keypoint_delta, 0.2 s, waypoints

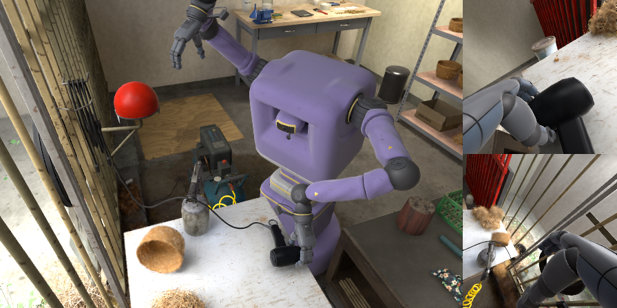R -127 365 933, 0 100 0, -70 0 -72, 83, tips 17 -11 104, 26 92 107, 7 92 107. L 214 888 590, -21 98 -6, -37 -2 93, 50, tips 15 -7 106, 26 -72 106, 7 -72 106. Camera 923, 0 62 78, 100 0 0

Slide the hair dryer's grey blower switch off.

R500500501501499499501499499 L506461494503498499495504528t503471494i500522495m500512498
